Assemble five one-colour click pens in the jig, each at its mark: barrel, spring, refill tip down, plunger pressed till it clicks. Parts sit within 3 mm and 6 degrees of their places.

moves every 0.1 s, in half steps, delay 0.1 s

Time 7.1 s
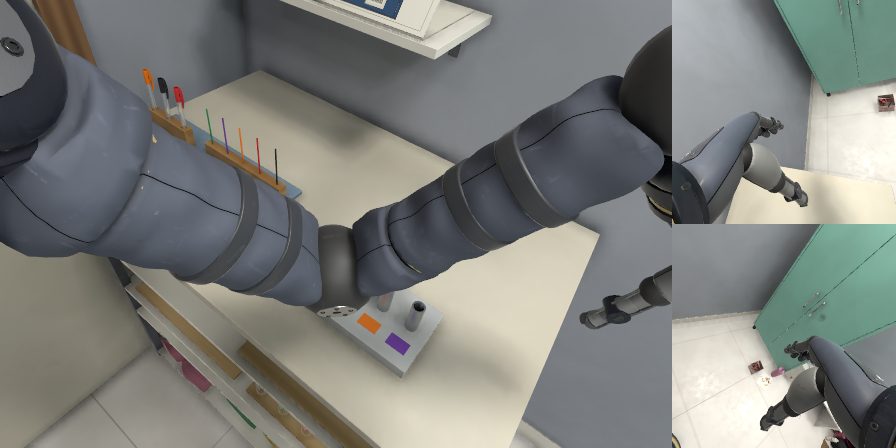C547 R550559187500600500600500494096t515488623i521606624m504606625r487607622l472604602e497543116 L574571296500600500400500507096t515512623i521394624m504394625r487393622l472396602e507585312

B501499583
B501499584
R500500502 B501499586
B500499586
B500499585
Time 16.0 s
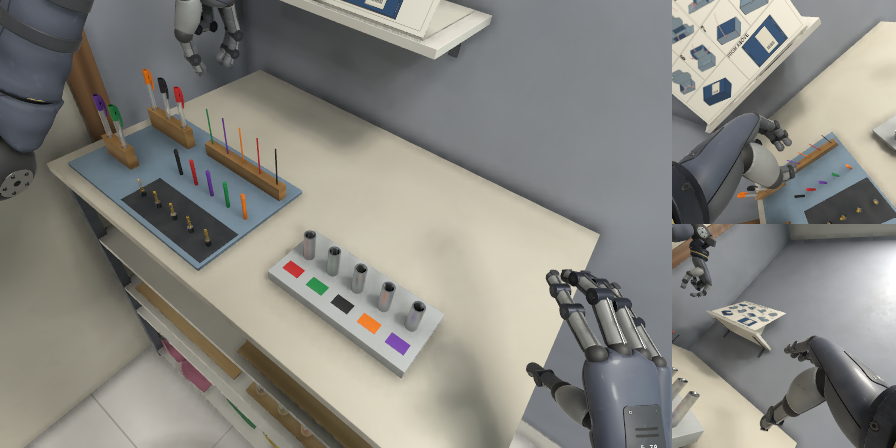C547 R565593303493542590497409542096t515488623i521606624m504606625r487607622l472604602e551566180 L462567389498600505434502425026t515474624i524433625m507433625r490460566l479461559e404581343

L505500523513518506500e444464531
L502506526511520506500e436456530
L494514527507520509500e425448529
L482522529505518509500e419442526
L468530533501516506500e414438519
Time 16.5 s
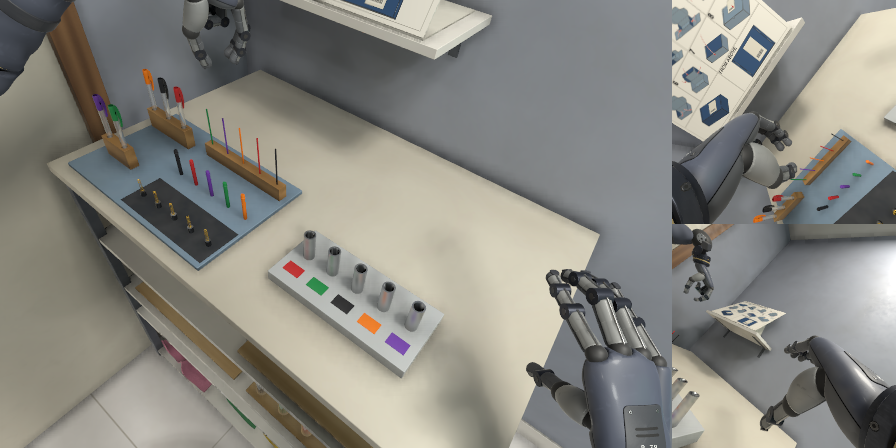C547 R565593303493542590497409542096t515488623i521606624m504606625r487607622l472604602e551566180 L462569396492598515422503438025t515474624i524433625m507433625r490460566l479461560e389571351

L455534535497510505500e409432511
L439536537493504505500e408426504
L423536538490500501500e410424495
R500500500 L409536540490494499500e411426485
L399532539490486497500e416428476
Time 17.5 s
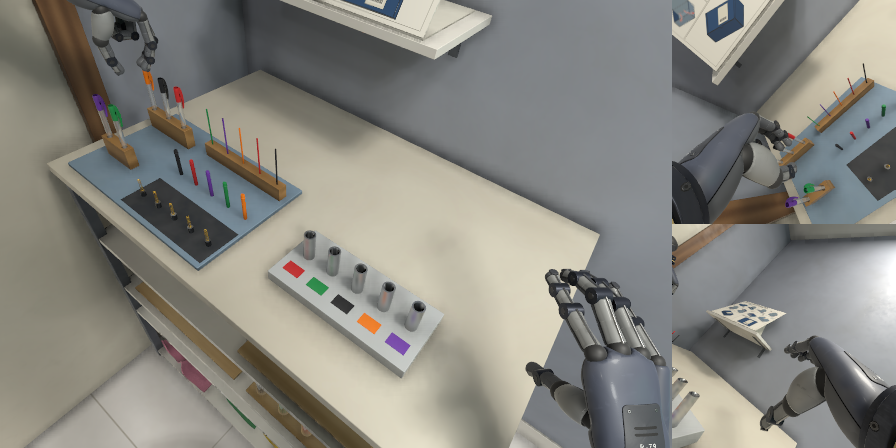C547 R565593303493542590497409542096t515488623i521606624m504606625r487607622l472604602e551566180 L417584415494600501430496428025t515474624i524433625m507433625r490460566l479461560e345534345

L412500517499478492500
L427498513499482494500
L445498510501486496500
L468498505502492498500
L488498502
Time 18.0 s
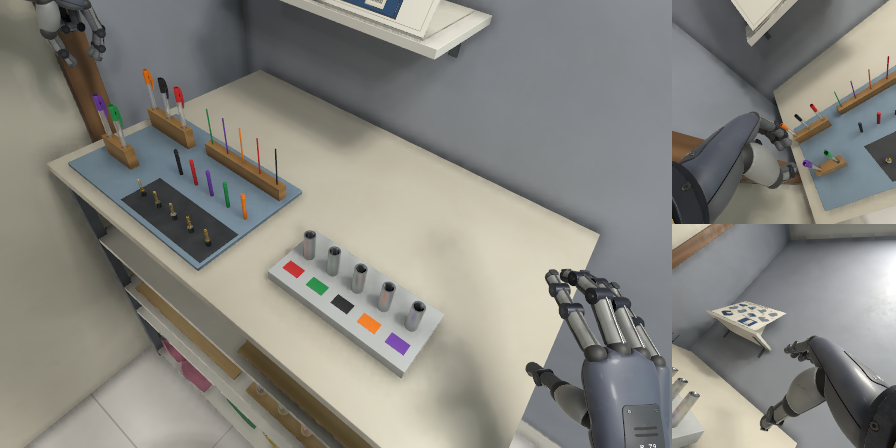C547 R565593303493542590497409542096t515488623i521606624m504606625r487607622l472604602e551566180 L397584419500600500444500417025t515474624i524433625m507433625r490460566l479461560e336525337

L498500500
hold
hold
L500512500
L500526498
L500542498
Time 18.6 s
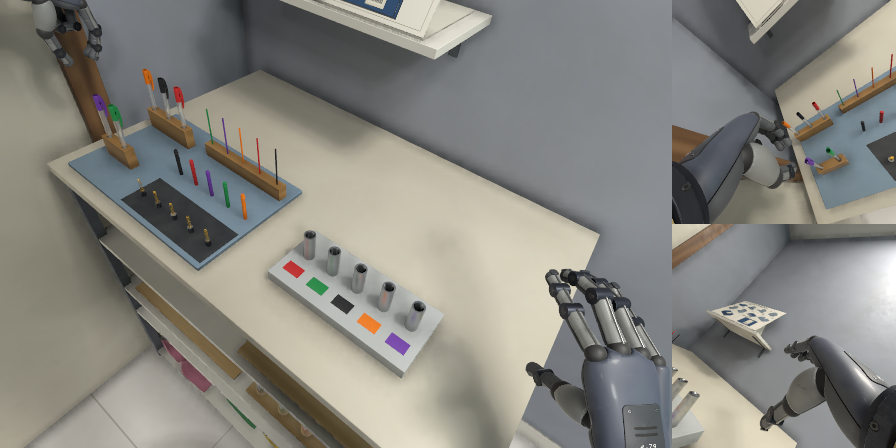C547 R565593303493542590497409542096t515488623i521606624m504606625r487607622l472604602e551566180 L397585419500600500444500417025t515474624i524433625m507433625r490460566l479461560e335525336

L500550500498498498500
L500546500
L500534500500500500500
L500516500
hold
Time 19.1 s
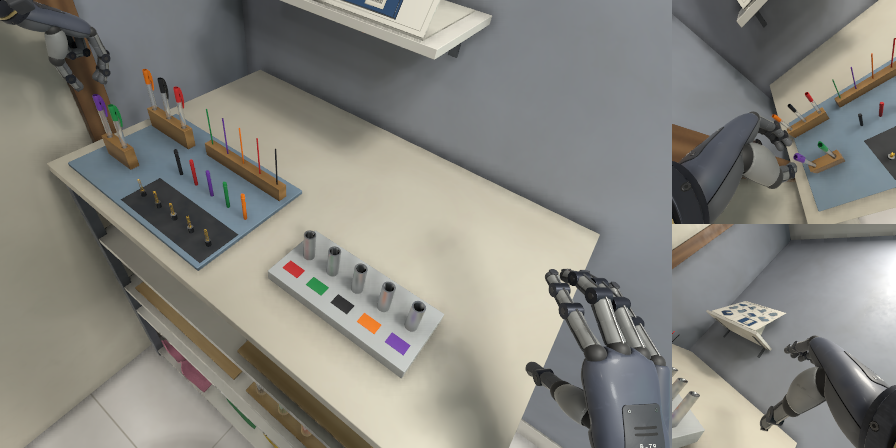C547 R565593303493543590497409542096t515488623i521606624m504606625r487607622l472604602e551566180 L397596419500600499445500417025t515474624i524433625m507433625r490460566l479461560e336527337

hold
L500500500
L500500500t500495499i500503499m500503499r500500499l500500499
Lt500498500i500501500m500502500r501500500l499500500
Lt500495499i500503499m500503499r500500499l500500499
Lt500502500i500499500m500499500r500500501l500500501
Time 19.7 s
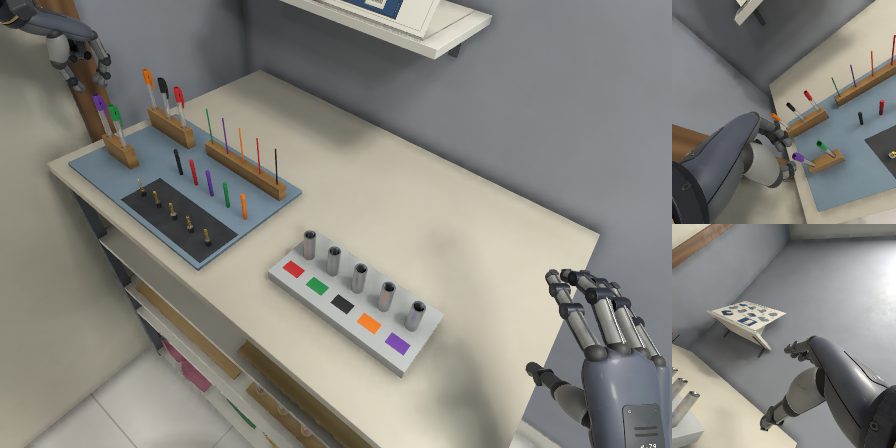C547 R565593303493543590497409542096t515488623i521606624m504606625r487607622l472604602e551566180 L396596419500600500445500417019t515470624i524436625m507436625r490460566l479461559e336527338

Lt500501500m500499500
Lt500502501i500499501
hold
Lr500500499
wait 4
L502510498
L503522495
L503538495
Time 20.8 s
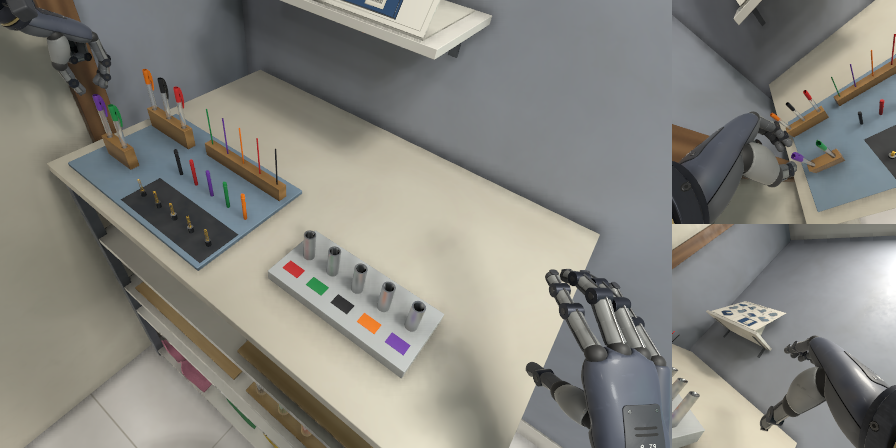C547 R565593303493542590497409542096t515488623i521606624m504606625r487607622l472604602e551566180 L397598418500600500445500417022t515472625i524435626m507434625r490460566l478461560e337527338

L502546498
L500542500
L500528500
L500514500
hold
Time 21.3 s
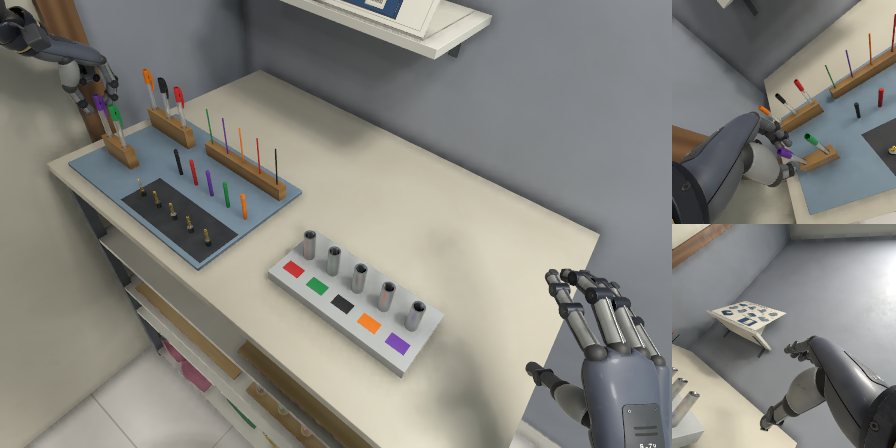C547 R565593303493543590497409542096t515488623i521606624m504606625r487607622l472604602e551566180 L397607418500600500445500417022t515472625i524435626m507434625r490460566l478461560e338530339

hold
Lt500495500i500505500m500503501
Lt500494500i500506500m500504501
Lt500494500i500506500m500505500
Lt500495500i500506500m500506500
Lt500495500i500506500m500506500
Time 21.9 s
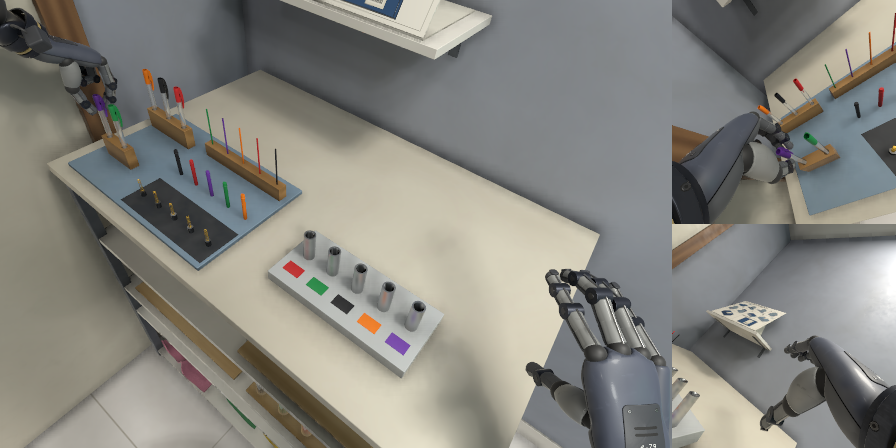C547 R565593303493543590497409542096t515488623i521606624m504606625r487607622l472604602e551566180 L397607418500600500445500417011t515466625i524441626m507439626r490460566l478461560e338530339

Lt500495500i500507500m500506500
Lt500495500i500506500m500506500
Lt500497499i499503499m500502499
Lt500494497i499502498m499502498r500500498l501500498
Lr500500497l501500497
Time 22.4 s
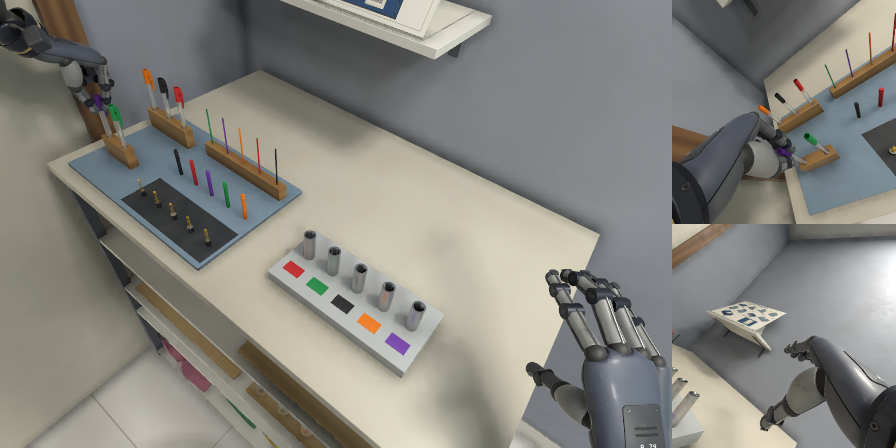C547 R565593303493542590497409542096t515488623i521606624m504606625r487607622l472604602e551566180 L397607418500600500445500417002t515463625i524447626m507445626r490460566l478461560e338530339

Lr500500497
Lt500496499r500500497l500500498
L500500498
L500498498
L500486500r500499499l500499499
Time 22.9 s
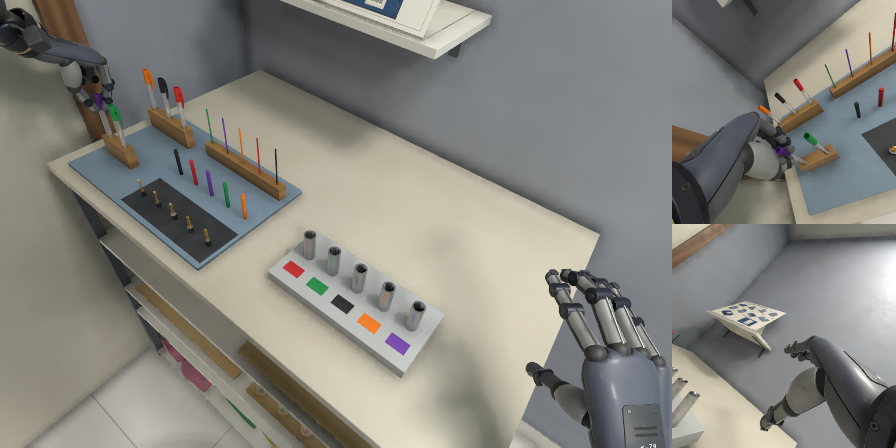C547 R565593303493542590497409542096t515488623i521606624m504606625r487607622l472604602e551566180 L397607418500600500445500417001t515462624i524447625m506444625r490460562l479461556e338530339

L500468500
L500442500
L500420498
L507404495500502500500
L517396489500504500500
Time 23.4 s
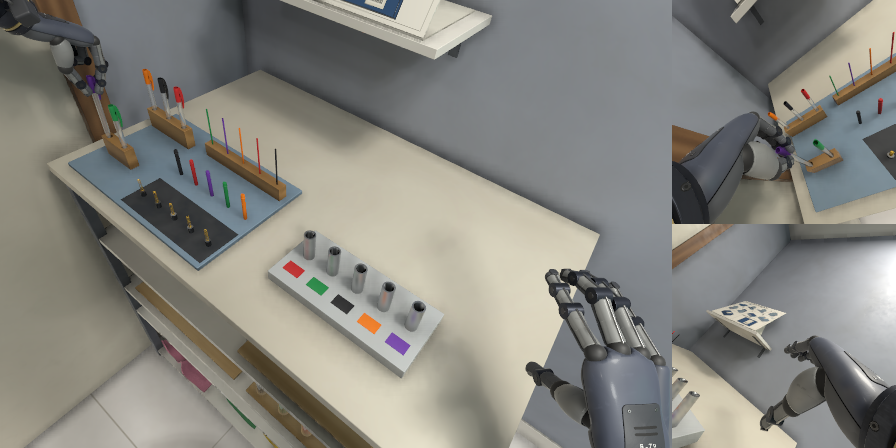C547 R565593303493543590497409542096t515488623i521606624m504606625r487607622l472604602e551566180 L397596418500600500445500417001t515462624i524447625m506444625r490459561l478460555e336527337

L522394485500504500500
L528400482500504500500
L550434466500510500500
L574472451500514498500
L589498442500516498500
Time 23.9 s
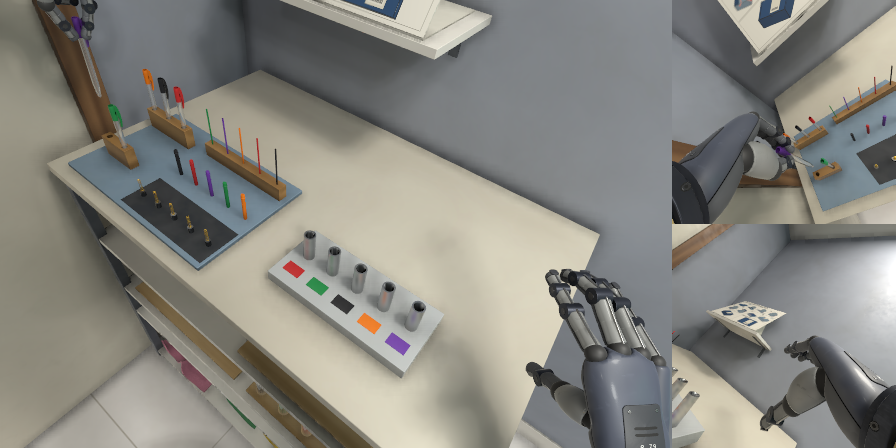C547 R565593303493542590497409542096t515488623i521606624m504606625r487607622l472604602e551566180 L404571413500600501440501420001t515462624i524447625m506444625r490459561l478460555e335523336

L591508442500516500500
L592512440500516500500
L592514440500516498500e529522530
L590512440500516498500e535522533
L590510440500516498500e537526533
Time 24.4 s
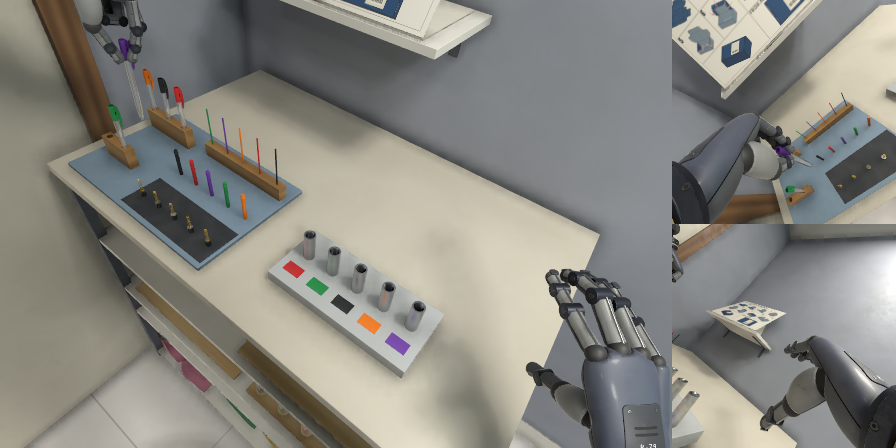C547 R565593303493543590497409542096t515488623i521606624m504606625r487607622l472604602e551566180 L428572397501600501429501429001t515462624i524447625m506444625r490459561l478460555e340529341

L592512440500516498500e548530537
L592512440500516500500
L590514438500516500500
L590512440500516498500
L590512440500516498500
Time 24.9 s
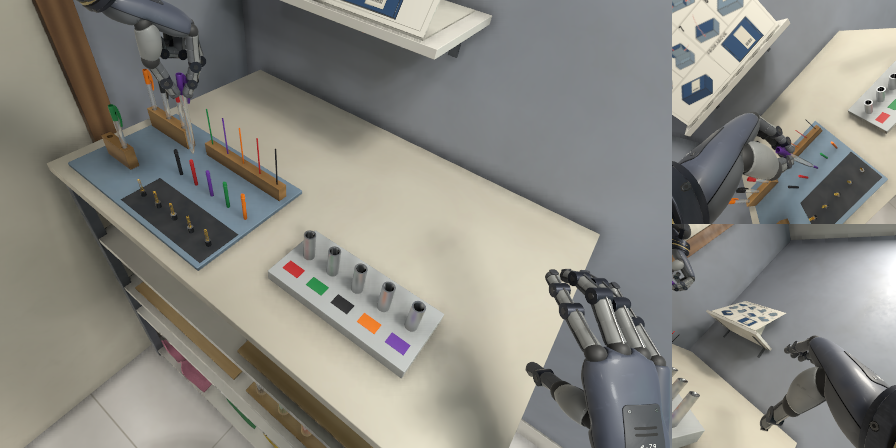C547 R565593303493543590497409542096t515488623i521606624m504606625r487607622l472604602e551566180 L453576381502600501420502440001t515462624i524447625m506444625r490459561l478460555e354537351

L592512440500518500500
L592512438502518500500
L592512440502516498500
L590512440500516498500e588524519
L590512440500516500500e591522515
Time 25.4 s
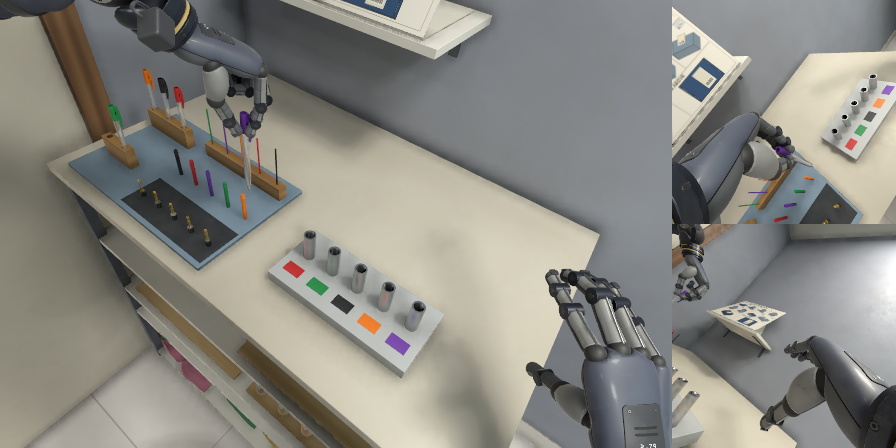C547 R565593303493543590497410542096t515488623i521606624m504606625r487607622l472604602e551566180 L480579363503600501411503455001t515462624i524447625m506444625r490459561l478460555e380547360

L590510440502516498500e594520508
L590512438502516498500e595518502
L590512438500516498500
L590512440500516498500
L590512440500516500500
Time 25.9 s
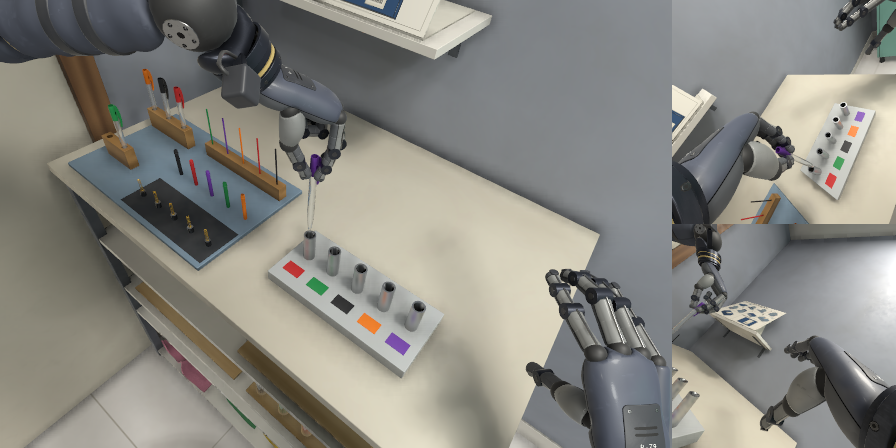C547 R565593303493543590497409542096t515488623i521606624m504606625r487607622l472604602e551566180 L502582348503600501405503468001t515462624i524447625m506444625r490459561l478460555e401551361

L590512440502516500500
L590512440502516498500
L588510441500516498500
L581510444500514498500e580498470
L572510451500512498500e569494472
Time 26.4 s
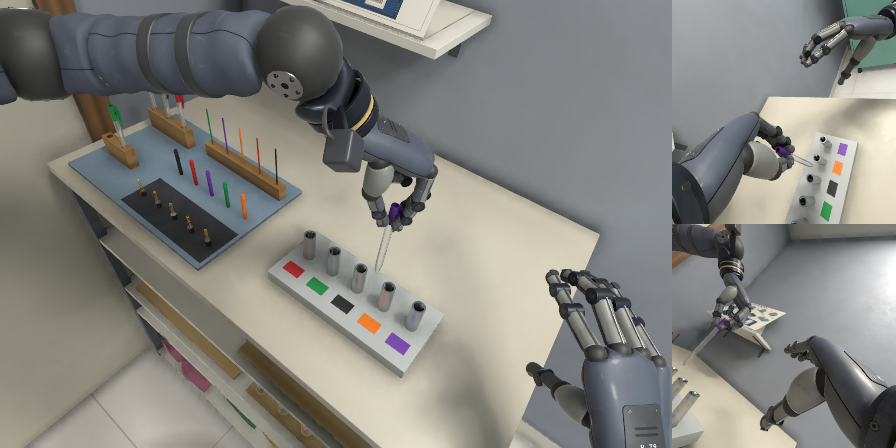C547 R565593303493543590497409542096t515488623i521606624m504606625r487607622l472604602e551566180 L528586330503600500401503484001t515462624i524447625m506444625r490459561l478460555e430554353

L552510466502510498500
L531508479
L513504490500502500500
hold
hold
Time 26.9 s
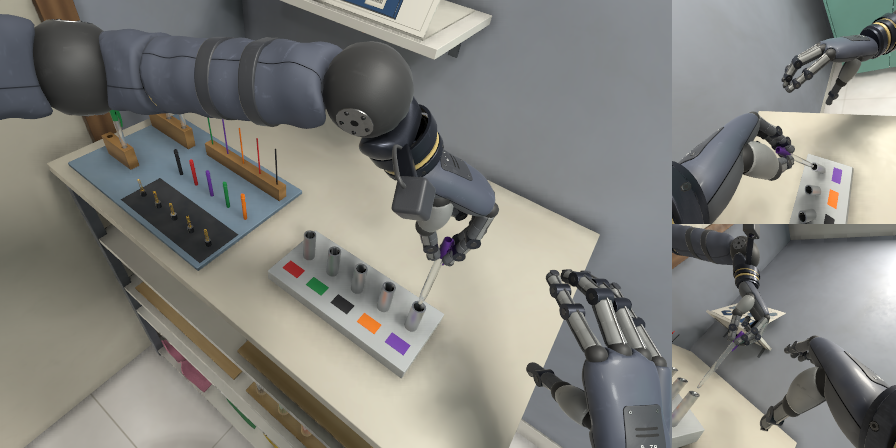C547 R565593303493542590497409542096t515488623i521606624m504606625r487607622l472604602e551566180 L538588323504600501401504490001t515462624i524447625m506444625r490459561l478460555e438554349

hold
L500516500500500498500
L498532500499500496500
L498546500
L498552500
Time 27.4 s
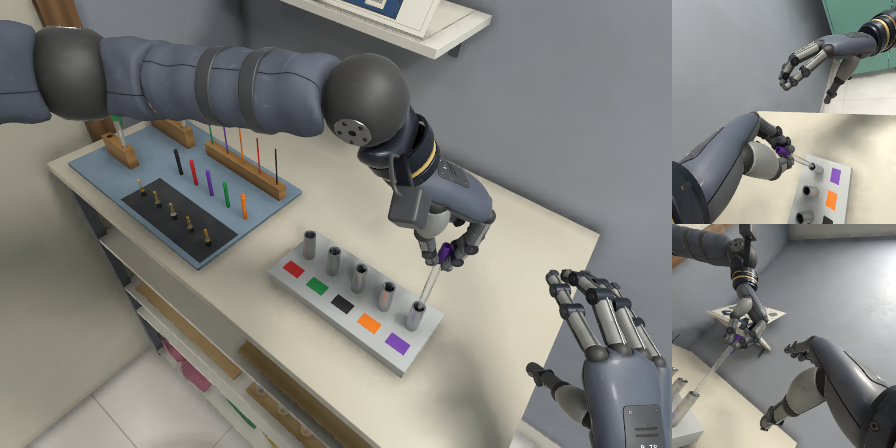C547 R565593303493542590497409542096t515488623i521606624m504606625r487607622l472604602e551566180 L538592323505600500401505490001t515462624i524447625m506444625r490459561l478460555e436557348

L502546502500500502500
L504532501t499497499
L502514500500500502500t500499500i500501500m500501500
Lt500501500i500499500m500499500
Lt500502500i500498500m500498500
